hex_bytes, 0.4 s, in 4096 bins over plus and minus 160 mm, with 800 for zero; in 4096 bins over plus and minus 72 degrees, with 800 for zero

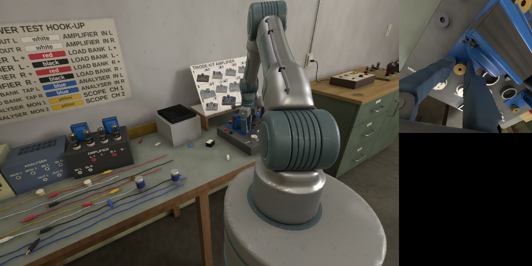R 228 533 977, 4 100 6, 53 -7 84, 22. Base. Camera 589, -3 49 87, 100 7 0

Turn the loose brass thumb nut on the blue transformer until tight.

7AB7E87FF7FF7BDBD7DEC800800800
